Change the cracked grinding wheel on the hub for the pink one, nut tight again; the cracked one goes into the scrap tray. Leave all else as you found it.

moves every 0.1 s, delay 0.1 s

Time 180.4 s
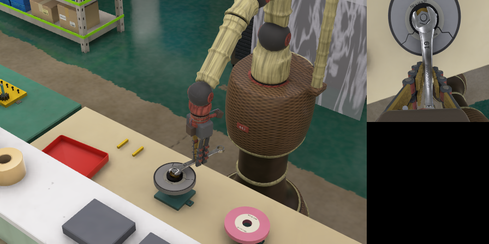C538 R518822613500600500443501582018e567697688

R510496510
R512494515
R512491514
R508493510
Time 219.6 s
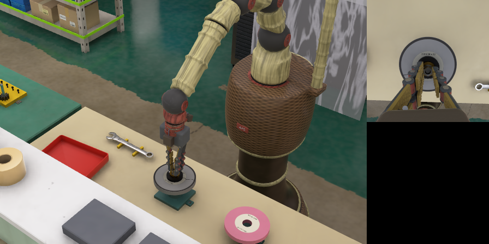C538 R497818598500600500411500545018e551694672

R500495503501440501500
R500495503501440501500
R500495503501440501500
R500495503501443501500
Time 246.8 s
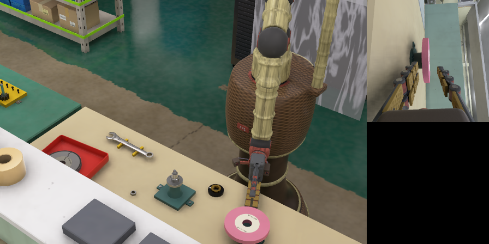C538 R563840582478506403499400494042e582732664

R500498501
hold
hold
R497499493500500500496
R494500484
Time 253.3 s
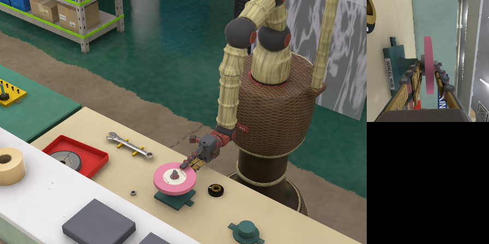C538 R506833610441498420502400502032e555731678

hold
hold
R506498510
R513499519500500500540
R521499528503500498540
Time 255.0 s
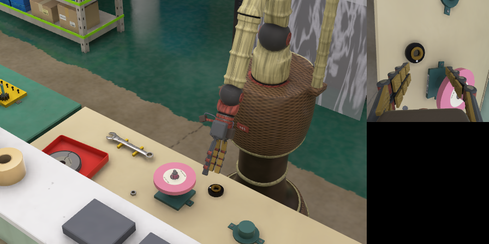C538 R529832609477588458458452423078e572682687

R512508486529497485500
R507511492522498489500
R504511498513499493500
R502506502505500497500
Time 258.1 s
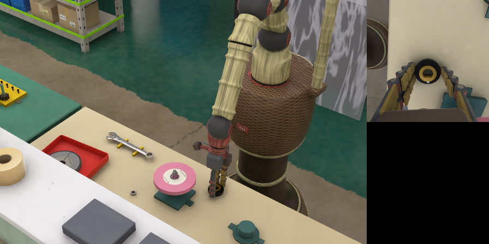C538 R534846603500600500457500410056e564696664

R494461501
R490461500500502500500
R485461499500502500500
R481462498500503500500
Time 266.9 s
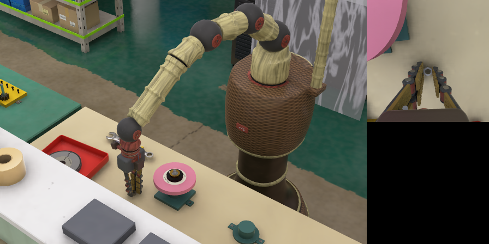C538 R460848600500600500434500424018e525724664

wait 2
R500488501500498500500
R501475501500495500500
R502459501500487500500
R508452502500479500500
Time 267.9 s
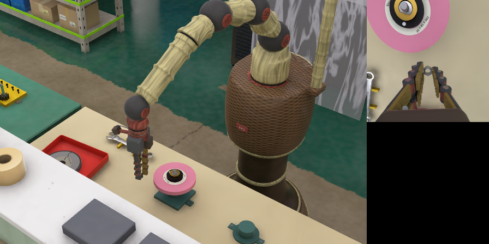C538 R469824600499600499474499404018e533707668

R552473498501465499500
R552478498501465499500
R546485499501470499500
R537492499500476499500
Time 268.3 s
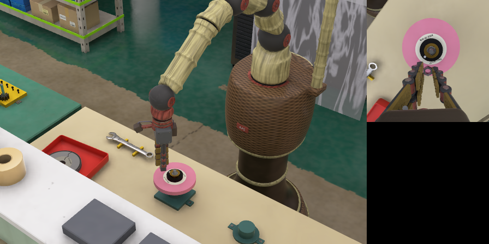C538 R489814598499600500522500402018e546694671

R522503500500485499500
R510510501500492499500
R502508501
hold
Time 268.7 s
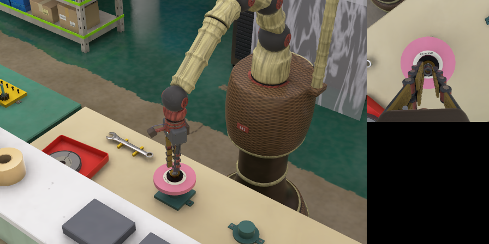C538 R497816598500600500540500408018e551691671

hold
hold
R500498502
hold
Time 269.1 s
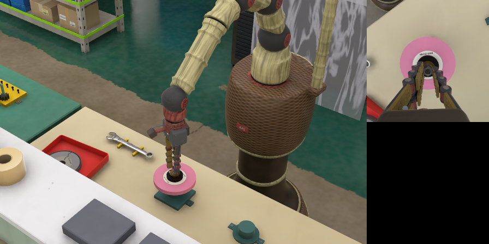C538 R497816598500600500540500408018e551691671

hold
R499499502
hold
hold
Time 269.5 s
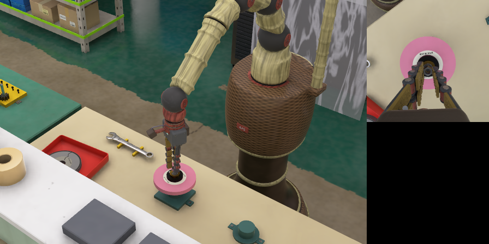C538 R497816598500600500540500408018e550692671

R500498501
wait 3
R500499502
R500500502
R500502502
R500503501
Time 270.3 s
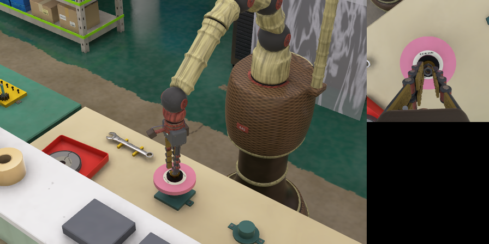C538 R497817598500600500540500408018e550692671

R500503501
R500503502
hold
R500500502
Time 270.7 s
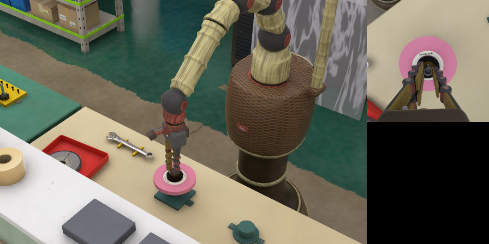C538 R497818598500600500540500408018e550693670

hold
hold
R500500502500523500500
R500500502500547500500
R500500502500559500500
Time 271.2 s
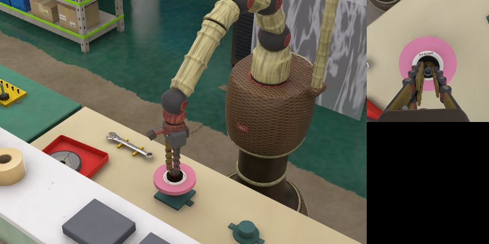C538 R497818598500600500531500405018e550693670

R500500502500560499500
R500500502499561499500
R500500502499561500500
R500500502499561500500
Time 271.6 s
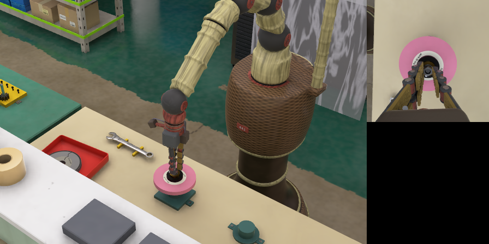C538 R497818598500600500451500413018e550693670

R500500502500560499500
R500500502499560499500
R499500502499561499500
R499500502499561500500
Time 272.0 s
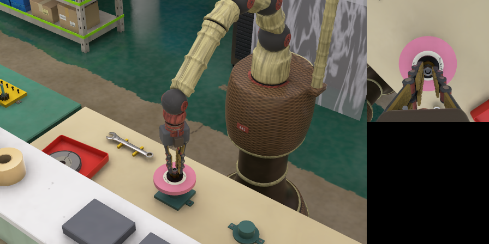C538 R497818598500600500405500468018e550693670

R499500501500561499500
R499500501500561499500
R499500501499561500500
R499500502499560500500
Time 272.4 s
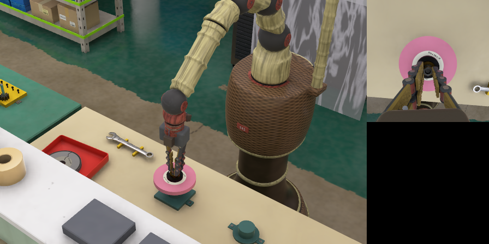C538 R497818598500600500413500549018e550693670

R499500502499560500500
R499500502499561500500
R499500502499561500500
R499500502499561500500
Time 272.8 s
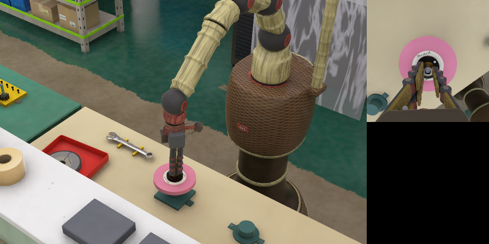C538 R497819598500600500488500599018e550693670

R499500502499560499500
R499500502499560499500
R499500502500561500500
R499500502500561500500
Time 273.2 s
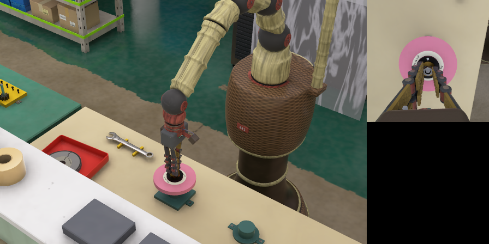C538 R497819598501600500566500575018e550693670

R499500502500559500510
R499500502499549500500
R499500502500537500500
R500499502500521500500
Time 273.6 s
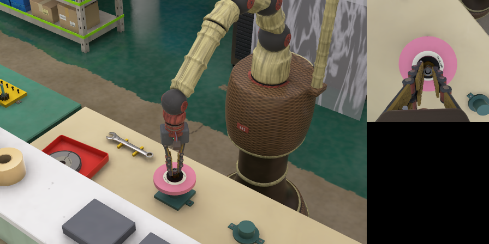C538 R497819598500600500600500507020e550693670

hold
hold
hold
hold
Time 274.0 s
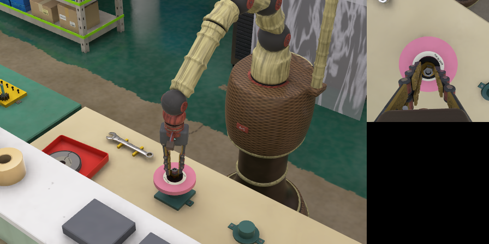C538 R497819598500600500599500488028e550693670

hold
hold
R500498502500477500500
R500498502500454500500
R500498501500441500500
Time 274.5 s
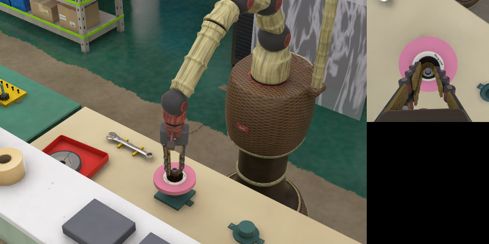C538 R497819598500600500600500498028e550693670

R500498501500440501500
R500499501500440501500
R500498502500440500500
R500498502500440500500
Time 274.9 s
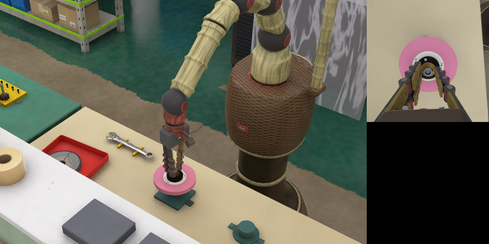C538 R497819598500600500569500573028e550693670

R499498502500440501500
R500499502500440501500
R500498501501440501500
R500498501501440500500
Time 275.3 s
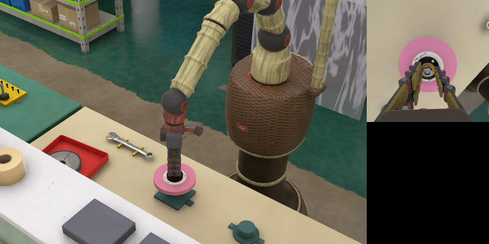C538 R497819598500600500502500600028e550692670

R500498501500440500500
R500499502500440500500
R500498502500440501500
R500498502500440501500
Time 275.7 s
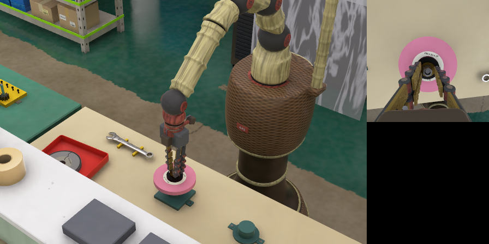C538 R497819598500600500421501561028e550693670

R500498501500440501500
R500499501501440501500
R500499501501440501500
R500498501500440500500
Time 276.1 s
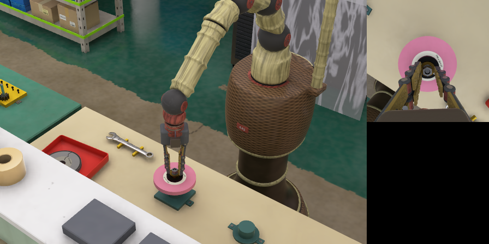C538 R497819598500600500402500481028e550693670

R500498502500441500500
R500498502500441500500
R501498502500440501500
R500498501500440501500
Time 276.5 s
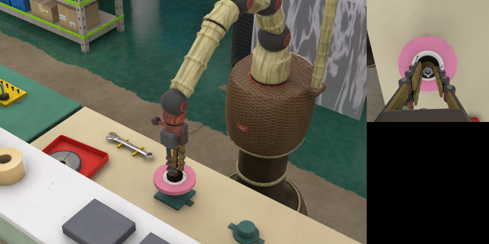C538 R497819598500600500439500421028e550693670

R500498502500440501500
R500498502500440500500
R500498502500444500485
R500498501500463500500
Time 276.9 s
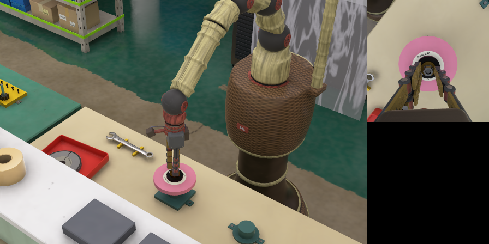C538 R497819598500600500518500402028e550692670

R500499501500484501500
hold
R500498502500500500500
hold
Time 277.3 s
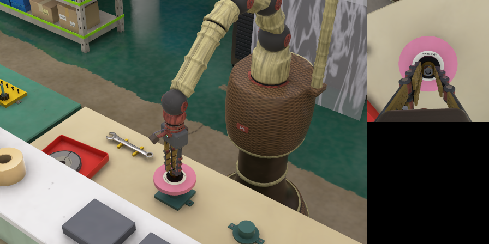C538 R497819598500600500558500419025e550693670

hold
hold
hold
R500498502500523500500
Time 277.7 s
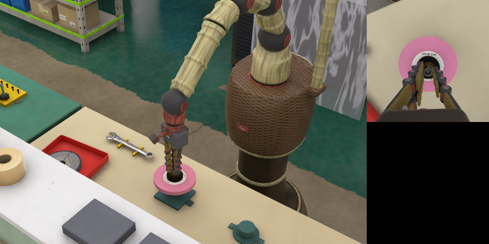C538 R497819598500600500558500419018e550693670

R500498502500546500500
R500498502499559500500
R500498502499560499500
R500498502499560499500
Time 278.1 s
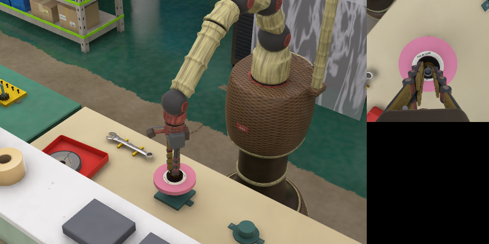C538 R497819598500600500511500401018e550692670

R500498502499560499500
R500498502500560499500
R500498502500560499500
R499498502500560499500
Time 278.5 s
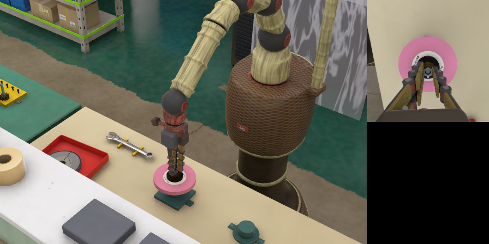C538 R497819598500600500434500425018e550693670

R499498502499560500500
R499498502499560500500
R499498502499560500500
R499498502500560499500
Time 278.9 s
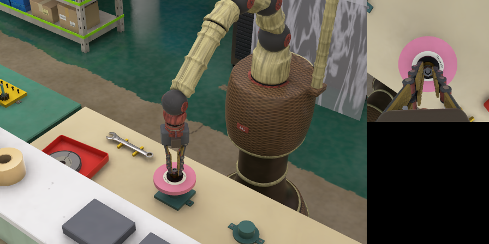C538 R497819598500600500400500499018e550692670

R499498502499560499500
R499498502499560499500
R499498502499560500500
R499498502500560500500
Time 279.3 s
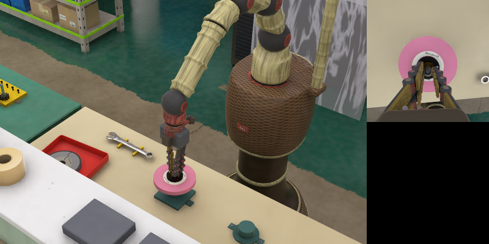C538 R497819598500600500432500574018e550693670

R499498502499560500500
R499498502499560500500
R499498502499560499500
R499498502499560499500
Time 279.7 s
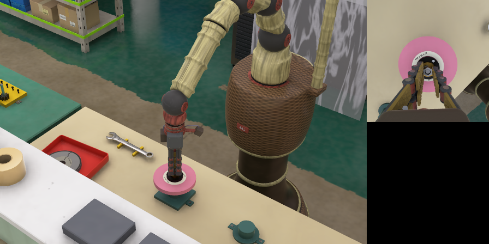C538 R497819598500600500509500600018e550693670

R499498502499560500500
R499498502500560500500
R499498502500560500500
R499498502500560500500
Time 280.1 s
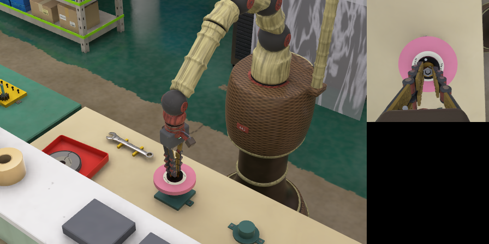C538 R497819598500600500574500568018e550693670

R499498502500556500510
R499498502500537500500
R500498502500516500500
hold
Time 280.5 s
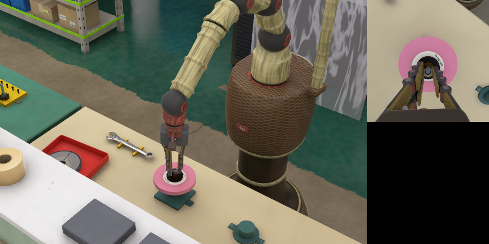C538 R497819598500600500600500495018e550693670

hold
hold
R500498501
hold
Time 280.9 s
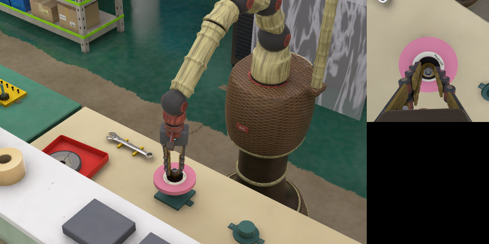C538 R497819598500600500599500488028e550693670

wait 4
R501498502
hold
hold
hold
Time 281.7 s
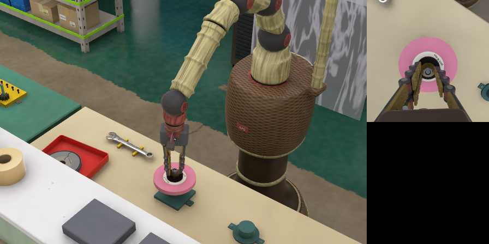C538 R497819598500600500599500489028e550693670

R500498501500477500500
R500498501500454500500
R500498501500441500500
R500498502500440500500
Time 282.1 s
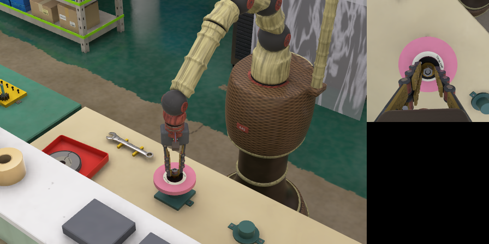C538 R497819598500600500598500519028e550693670

R500498502500440501500
R500498502500440501500
R501498502500440500500
R500499501500440500500
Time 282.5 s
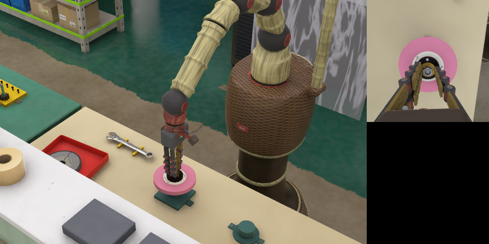C538 R497819598500600500561500579028e550692670

R500499501500440500500
R500498501500440501500
R500498502500440501500
R500498502501440501500
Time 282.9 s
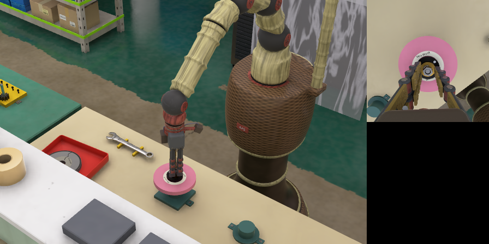C538 R497819598500600500471500596028e550692670

R500499502501440500500
R500498501500440500500
R500498501500441500500
R500498502500441501500
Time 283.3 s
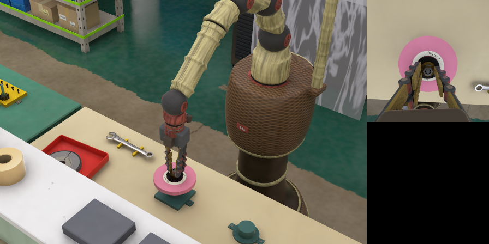C538 R497819598500600500410500543028e550693670

R500498502500440501500
R500498502500440501500
R500498501500440501500
R500499501500440501500
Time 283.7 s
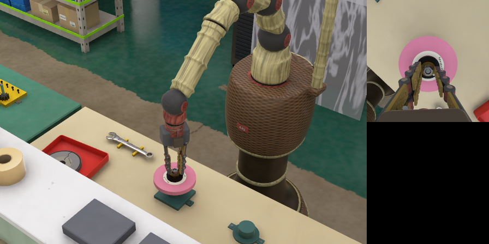C538 R497819598500600500408500462028e550692670

R500499501501440500500
R500498502501440500500
R500498501500440501500
R500498502500442501485
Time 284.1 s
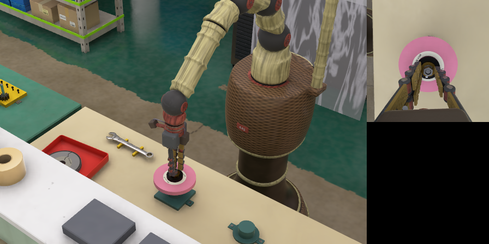C538 R497819598500600500467501406028e550693670

R501498502500450500500
R500498502500461500500
R500498501500477500500
hold
